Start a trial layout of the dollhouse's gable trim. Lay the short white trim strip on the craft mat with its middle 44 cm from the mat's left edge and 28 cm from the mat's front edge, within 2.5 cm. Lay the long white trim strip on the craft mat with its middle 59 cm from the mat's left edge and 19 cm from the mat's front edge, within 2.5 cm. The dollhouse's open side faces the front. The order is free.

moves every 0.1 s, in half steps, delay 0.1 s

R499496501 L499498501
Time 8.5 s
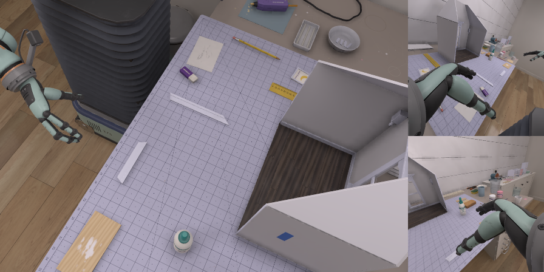C564 R448653335577564505512494401081t513490603i518589604m503590605e359649404 L519656449428551453443495582080t513510603i518411604m503411605e527651560

Rm500499500
Ri498500500m500484499
R499498501i496500500m500463488 L499496501
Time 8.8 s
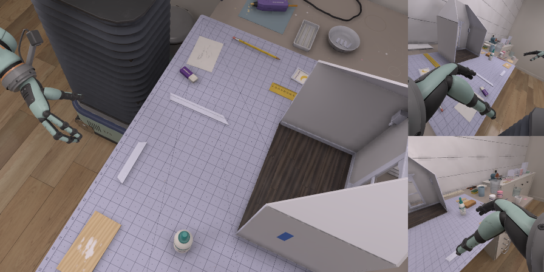C564 R448653335577564505512494401081t513490603i518589604m503588605e358649403 L519656449428551453443495582080t513510603i518411604m503411605e527651560

Ri496500500m501453468
Ri497500500m502465463
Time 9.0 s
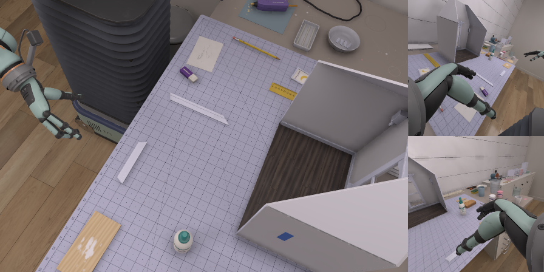C564 R448653335577564505512494401073t513490603i515589604m503561599e358649404 L519656449428551453443495582080t513510603i518411604m503411605e527651560

Rm501485473
hold
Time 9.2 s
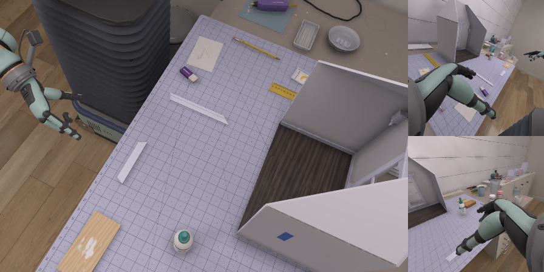C564 R448653335577564505512494401061t513490603i513589604m505538572e358649404 L519656449428551453443495582080t513510603i518411604m503411605e527651560

Rm500499494
hold
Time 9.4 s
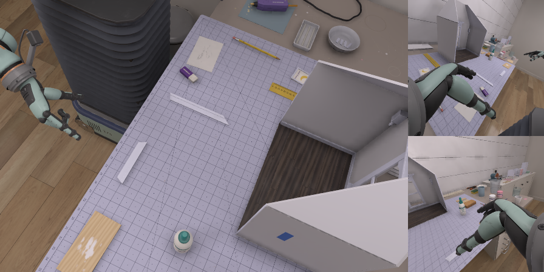C564 R448653335577564505512494401061t513490603i513589604m505537566e358649404 L519656449428551453443495582080t513510603i518411604m503411605e527651560

R506506500499492501500t500506501i500495501
R514522498497482506500t500509500i500490498
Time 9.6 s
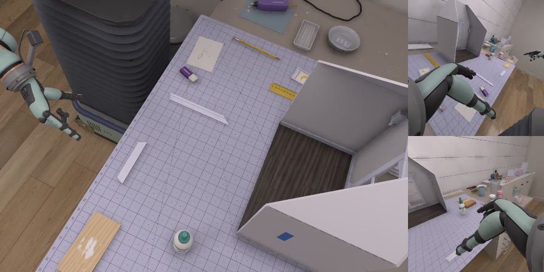C564 R448653335577564506513494401060t513490603i513588604m505536563e358649404 L519656449428551453443495582080t513510603i518411604m503411605e527651560

R521536497495474510500t500512495i500488493
R527542494494468511500t500513488i500487486
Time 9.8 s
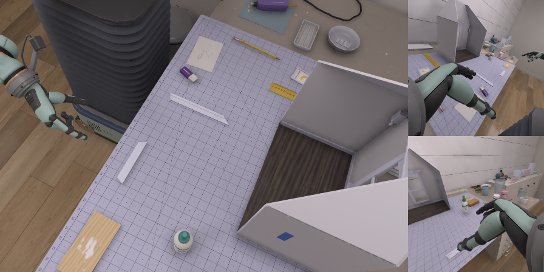C564 R450657335574566511521493402049t513497604i513580604m505536563e359649401 L519656449428551453443495582080t513510603i518411604m503411605e527651560

R530546494492464512500t500511487i500489489
R531546496492464512500t500511491i500490494e517500450
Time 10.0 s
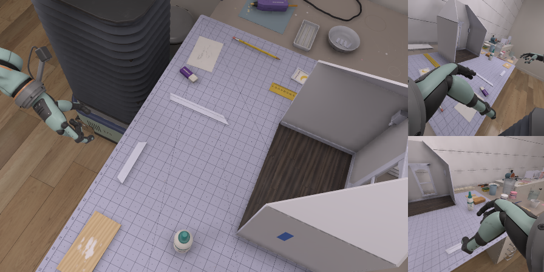C564 R453662334569570519534492406035t513506597i513571595m505536563e359648397 L519656449428551453443495582080t513510603i518411604m503411605e527651560

R529546496494466514500t500501499i499500500m500500499e522504450
R529546496494464514500t500504499i501495499m500500498
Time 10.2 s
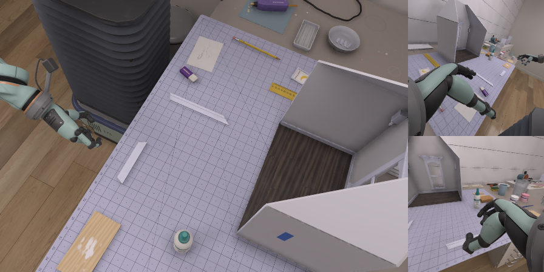C564 R457668334563573526547491412027t513512591i513566592m505536563e361648391 L519656449428551453443495582080t513510603i518411604m503411605e527651560

R530546497492464512500t500502499i500499499m501500500
R530544497492466512500t500505498i501496499m500500499
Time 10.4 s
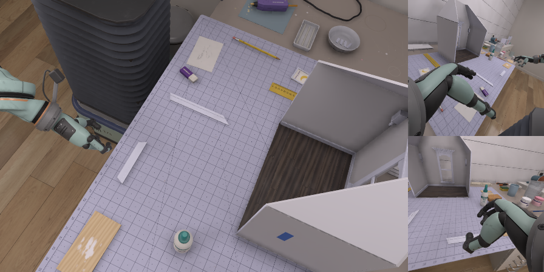C564 R460674334555577533559492420026t513512592i513565592m505536562e364649385 L519656449428551453443495582080t513510603i518411604m503411605e527651560

R527544497492466512500t500502499i500499500m500500501
R527546497494464511500i500498500
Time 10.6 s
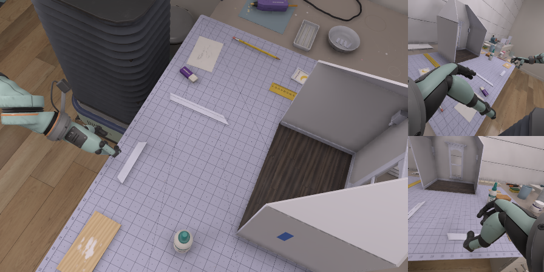C564 R463679333546580537570493429023t513514591i514563591m505536562e367649380 L519656449428551453443495582080t513510603i518411604m503411605e527651560

R528548499492464512500t500502499i500496499m500500499
R527548497492466512500t500499500i500499500m500501500
